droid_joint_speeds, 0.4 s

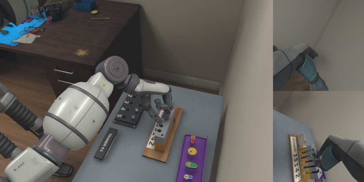R joints 94 31 -71 110 29 -79 27, 781 -6 967, 34 -29 -89, 79 61 10, 1, tips 21 42 153, 24 71 155, 9 55 79. L joints 48 70 22 129 49 -100 116, 614 532 1297, 78 -26 -57, -23 -96 14, 119, tips 21 14 152, 30 -130 154, 6 -130 154. Torso joints 435. Camera 884 -542 1642, -24 67 -71, 96 28 -6

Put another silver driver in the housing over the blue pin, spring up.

[0.00, 0.00, 0.00, 0.00, 0.00, 0.00, 0.00, 0.93, 0.000, -0.012, 0.000, -0.002, 0.017, 0.000, 0.000, -0.002, 0.023, 0.00, 0.00, 0.00, 0.00, 0.00, 0.00, 0.00, 0.00, 0.000, 0.000, 0.000, 0.000, 0.000, 0.000, 0.000, 0.000, 0.000, 0.000]
